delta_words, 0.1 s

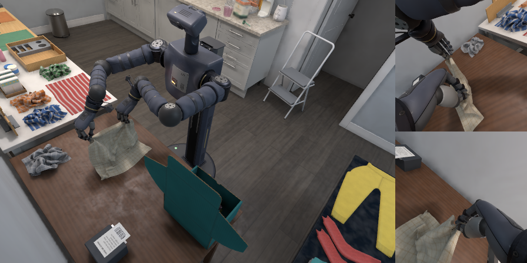R -420 867 760, 4 100 -3, -59 0 -80, 0, tips 14 44 124, 21 53 126, 6 51 125, -12 47 122, -28 49 110. L -288 867 910, -3 100 4, 72 0 69, 0, tips 16 -41 124, 22 -52 126, 8 -51 125, -13 -47 122, -27 -49 109. Base. Camera 1057, 8 71 70, 99 -11 0

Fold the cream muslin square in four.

R left 13 down 21 away 12 tipaway 0t507539475i498475487m499488493r500500500l500501500 L left 13 down 21 away 12 tipaway 0t505460476i496524487m497512494r500500500l500499500 B500500500
